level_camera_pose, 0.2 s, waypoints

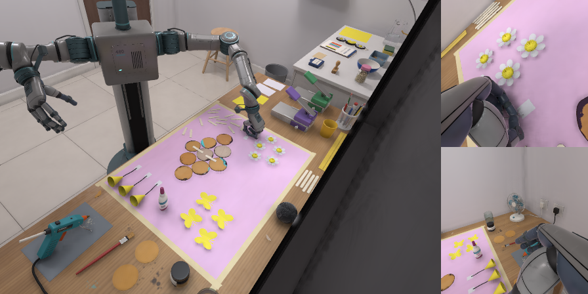R -425 559 653, 67 74 7, 10 0 -99, 93, tips 15 -10 122, 21 103 119, 4 105 123, -13 105 119, -28 101 98. L 212 853 928, -26 95 17, -78 -31 55, 0, tips 17 -40 102, 20 -49 101, 6 -34 82, -8 -31 74, -17 -31 66. Camera 846, 7 71 70, 100 -9 0
R394640413567574507510500401093t500500500i500500500m500500500r500500500l500500500 L553713482474595517422469555000t500500500i500500500m500500500r500500500l500500500

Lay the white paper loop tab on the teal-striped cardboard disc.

Lt503482487i504514487m501501496r500501497l501501496
